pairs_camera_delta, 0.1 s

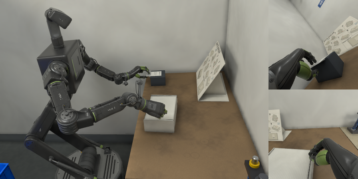R 141 114 1293, 33 36 87, 92 11 -39, 0, tips 15 41 124, 24 50 125, 6 50 125, -10 41 61, -21 40 55. L 97 -115 1870, 88 24 42, -39 87 32, 22, tips 15 -28 124, 23 -65 125, 6 -65 125, -10 -40 66, -21 -39 60. Base. Camera 884, -11 -87 -48

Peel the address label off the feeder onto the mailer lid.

R: position x=+0 y=+0 z=+0 thumb thumb_x=+0 thumb_y=+3 thumb_z=-1 index index_x=-1 index_y=-2 index_z=-1 middle middle_x=+0 middle_y=-1 middle_z=-1 ring ring_x=+0 ring_y=-1 ring_z=+0 little little_x=+1 little_y=+0 little_z=+1 | L: position x=+0 y=+0 z=+0 grip=-7 thumb thumb_x=+0 thumb_y=-3 thumb_z=+0 index index_x=+0 index_y=+4 index_z=+0 middle middle_x=+0 middle_y=+5 middle_z=+0 little little_x=+0 little_y=+0 little_z=+0 | base forward=+0 left=+0 turn_left=+0.0
